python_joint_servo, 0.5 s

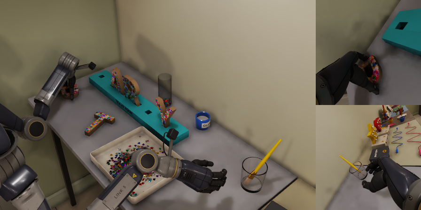R joints 68 45 -63 94 -2 -61 119, 607 -473 119, 88 5 -47, 4 -100 -4, 32, tips 15 23 124, 21 71 125, 4 70 125, -12 71 122, -28 73 109. L joints -16 46 34 78 -58 -93 37, 543 359 18, -13 5 -99, -35 -94 0, 96, tips 15 12 123, 23 -102 126, 6 -106 125, -10 -40 66, -22 -40 59. Torso joints 462. Base. Camera -3 -948 926, 51 62 -59, 76 -65 -2
right.servo_j([1.187, 0.779, -1.091, 1.645, -0.042, -1.065, 2.083])
right.gripper.move(0.032)
right.move_thumb(0.015, 0.023, 0.124)
right.move_index(0.021, 0.071, 0.125)
right.move_middle(0.004, 0.070, 0.125)
right.move_ring(-0.012, 0.071, 0.122)
right.move_little(-0.028, 0.073, 0.109)
left.servo_j([-0.271, 0.798, 0.589, 1.354, -1.005, -1.626, 0.654])
left.gripper.move(0.096)
left.move_thumb(0.015, 0.012, 0.123)
left.move_index(0.023, -0.102, 0.126)
left.move_middle(0.006, -0.106, 0.125)
left.move_ring(-0.010, -0.040, 0.066)
left.move_little(-0.022, -0.040, 0.059)
torso.move(0.462)
base.move(0.000, 0.000, 0.000)

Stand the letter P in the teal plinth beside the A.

right.gripper.move(0.033)
right.move_ring(-0.012, 0.071, 0.121)
right.move_little(-0.027, 0.072, 0.110)
left.servo_j([-0.271, 0.798, 0.589, 1.354, -1.004, -1.626, 0.654])
left.gripper.move(0.091)
left.move_thumb(0.015, 0.003, 0.124)
left.move_index(0.024, -0.105, 0.125)
left.move_middle(0.006, -0.101, 0.125)
